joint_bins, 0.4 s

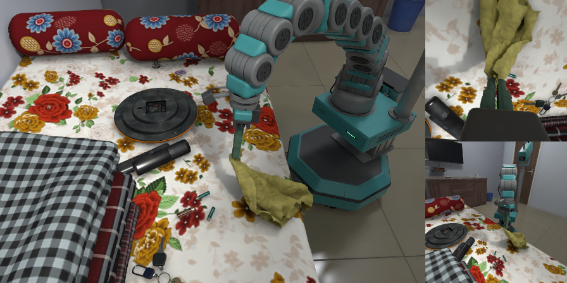R joints -32 15 11 6 -12 32 -136, 707 170 169, 15 9 -99, 52 84 15, 2. Torso joints 210. Camera 1035 641 771, -35 -62 -70, -87 49 -1

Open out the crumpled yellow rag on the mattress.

149 125 126 132 119 135 65 0 128
